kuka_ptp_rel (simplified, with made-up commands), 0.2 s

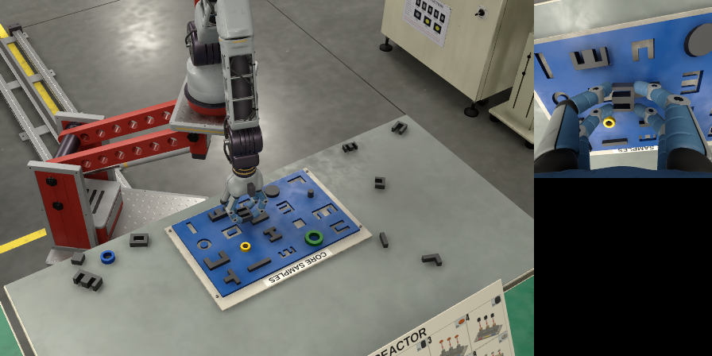R joints 68 32 130 -1 18 -100, 426 -384 60, -1 0 -100, 84 54 -1, 27, tips 18 -21 146, 18 22 146, -18 22 146, -18 -22 145. Torso joints 421. Base. Camera 644 -1684 1443, -9 72 -69, 99 13 1

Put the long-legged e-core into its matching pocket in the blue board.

PTP_REL {A1 -7.09, A2 -0.43, A3 1.35, A4 0.45, A5 -0.92, A6 3.39}
GRIP(12.8)
